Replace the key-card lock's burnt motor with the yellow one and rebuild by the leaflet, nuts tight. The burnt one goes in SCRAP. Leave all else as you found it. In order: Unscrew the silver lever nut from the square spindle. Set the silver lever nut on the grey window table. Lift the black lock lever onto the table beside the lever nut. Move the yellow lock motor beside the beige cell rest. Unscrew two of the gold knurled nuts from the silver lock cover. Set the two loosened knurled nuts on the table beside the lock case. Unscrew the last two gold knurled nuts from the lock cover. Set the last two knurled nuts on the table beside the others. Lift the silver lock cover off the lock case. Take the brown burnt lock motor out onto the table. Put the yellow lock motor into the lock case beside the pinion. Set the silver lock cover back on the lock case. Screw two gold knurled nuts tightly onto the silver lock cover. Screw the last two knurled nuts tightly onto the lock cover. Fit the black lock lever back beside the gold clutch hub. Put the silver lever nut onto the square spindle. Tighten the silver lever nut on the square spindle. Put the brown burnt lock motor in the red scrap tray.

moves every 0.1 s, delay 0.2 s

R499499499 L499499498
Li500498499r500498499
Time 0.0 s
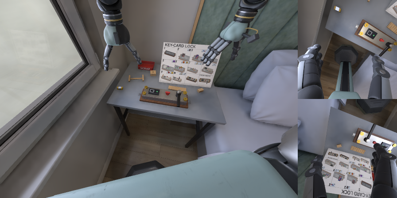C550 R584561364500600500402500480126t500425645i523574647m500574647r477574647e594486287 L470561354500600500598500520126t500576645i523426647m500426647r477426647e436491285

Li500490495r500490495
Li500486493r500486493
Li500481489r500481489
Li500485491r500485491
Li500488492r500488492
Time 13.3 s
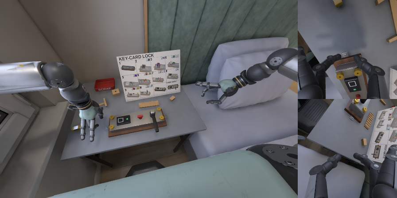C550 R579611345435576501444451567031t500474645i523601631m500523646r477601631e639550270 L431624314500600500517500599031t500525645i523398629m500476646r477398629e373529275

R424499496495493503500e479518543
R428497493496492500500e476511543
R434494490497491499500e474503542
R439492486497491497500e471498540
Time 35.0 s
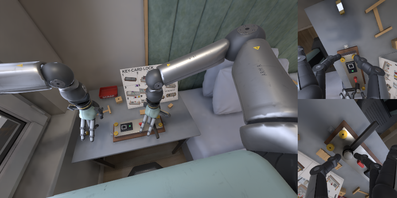C550 R505637324500600500442500418033t500474645i523603629m500524647r477603629e570532330 L431624314500600500517500599031t500525645i523398629m500476646r477398629e374528274

R501499499500559501500
R500499499500559501500e501501500
R501500499500560500500e497494499
R500499499501560500500
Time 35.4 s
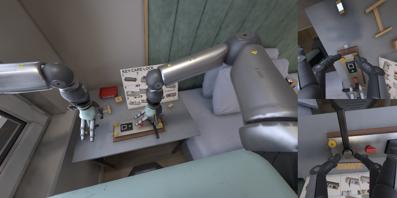C550 R505637324499600500400499493033t500474645i523603629m500524647r477603629e572536331 L431624314500600500517500599031t500525645i523398629m500476646r477398629e374529274

R500499499501559500500
R501499499500555500500e501507501
R502500500500535500500
hold
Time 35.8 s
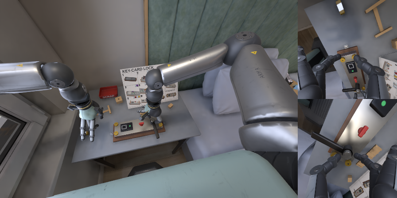C550 R505637324500600500432500574033t500474645i523603629m500524647r477603629e571537331 L432623314500600500517500599031t500525645i523398629m500476646r477398629e374528274

hold
R500499498
Rt500503500m500498500
Rt500506500m500495500
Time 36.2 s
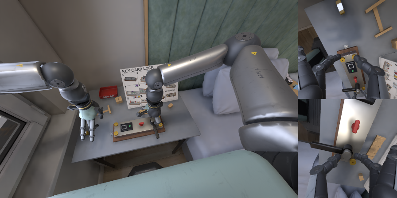C550 R506637324500600500448500586033t500474645i523603629m500524647r477603629e572537331 L431623314500600500517500599031t500525645i523398629m500476646r477398629e374528274

R500500498
Rt500505500m500495500
Rt500502499m500498499
Rt500507498i500499501m500491497r500498501
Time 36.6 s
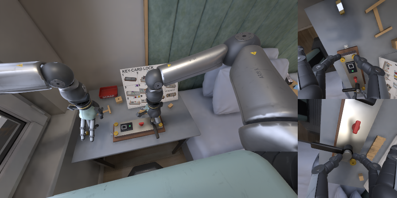C550 R505637324500600500448500586024t500479645i523603629m500520647r477603629e571537331 L431623314500600500517500599031t500525645i523398629m500476646r477398629e374528274

R500500499500496500500t500512496i500495504m500483494r500495504
R500499499500476500500t500511496i500492506m500484494r500494505
R500499499500453500500t500511496i500494505m500484494r500494505
R501500499500442500500t500511496i500494505m500483494r500494505e497491499
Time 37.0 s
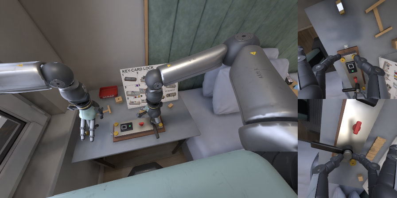C550 R505637324500600500442500582019t500481645i523599632m500518646r477599632e571537331 L431623314500600500517500599031t500525645i523398629m500476646r477398629e374528274

R501499499499440500500t500513495i500493505m500480492r500493505
R500499499499441500500t500514494m500478491r500493504
R500500499500440500500i500496503r500493504e497492499
R500499499500440500500i500495503r500493504
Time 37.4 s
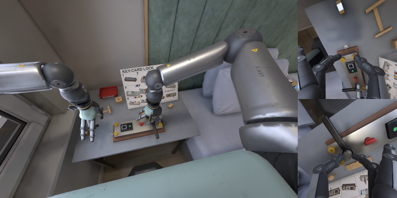C550 R505637324500600500401500511019t500482644i523591639m500518646r477591638e570534331 L431624314500600500517500599031t500525645i523398629m500476646r477398629e374529274

R501499499500440500500t500513495r500493504e495490498
R500500499500440500500i500498501r500493504
R501500498500441500500i500498501
R501499498499441500500e497492498
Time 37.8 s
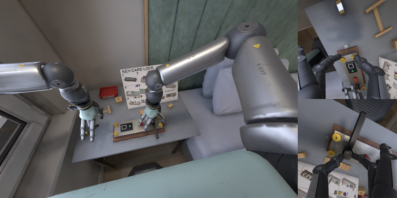C550 R505637324500600500430500429019t500482644i523585642m500518646r477583643e569530330 L432624314500600500517500599031t500525645i523398629m500476646r477398629e374529274

R501499499499440500500
R501500499500440500500i500498501r500499500e493489497
R501501499500441500500
R501501499500440499500t500510497m500485495
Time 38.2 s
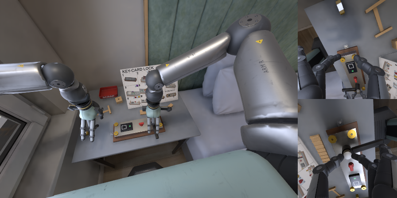C550 R505637324500600500512500401017t500482644i523584643m500517645r477579645e567526329 L432624314500600500517500599031t500525645i523398629m500476646r477398629e374529274

R501501500500441500500t500506498i500500499m500492497r500503498e493492497
R501502500500441500500t500504499i500503498m500495499r500507496
R501501500500441500500i500506496r500510495
R501501500500441500500i500507496m500493498r500509495e492491497
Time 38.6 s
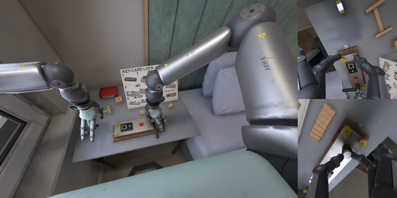C550 R505637324500600500585500447018t500482644i523582643m500517645r477580644e564521328 L431624314500600500517500599031t500525645i523398629m500476646r477398629e374529274

R501501500500441500500t500504499i500506496r500507496e496497499
R501501499500440500500i500505497e500503501
R500501499499441500500r500503498
R500501500500441500500e500503501
